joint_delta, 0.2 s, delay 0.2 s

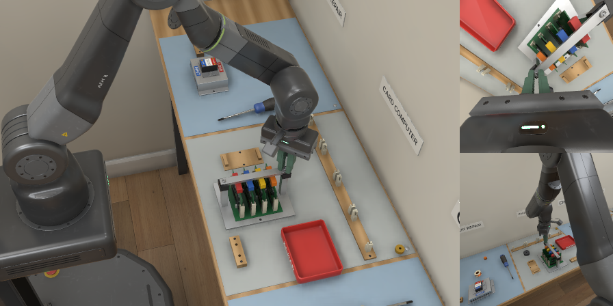R joints -2 44 87 0 49 133, 564 -47 108, 0 0 -100, -76 65 0, 8. Torso joints 486. Base. Camera 255 -790 1121, 15 62 -77, 97 -24 0

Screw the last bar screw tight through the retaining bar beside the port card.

R500499501500498840515 B500500500
